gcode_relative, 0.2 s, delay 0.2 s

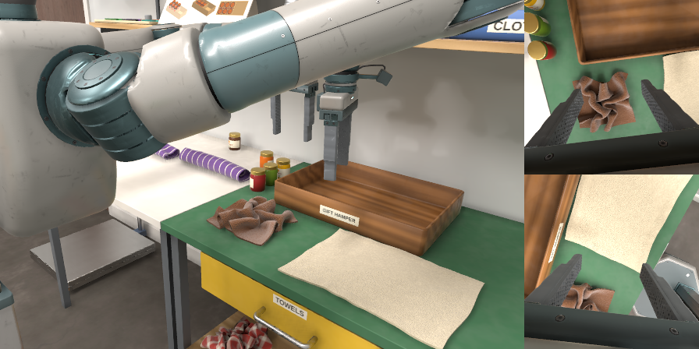R 542 -295 233, 4 -3 -100, -97 -24 -3, 90. L 660 -90 248, 9 0 -100, 1 -100 0, 90. Base. Camera -205 -687 529, 73 59 -36, 63 -77 3

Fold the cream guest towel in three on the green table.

T1 G91 G1 X-6.2 Y2.1 Z-3.0 A0.3 B0.3 C-7.5 S85.4
T2 G91 G1 X-1.6 Y-5.9 Z-3.4 A0.0 B0.9 C0.1 S85.2
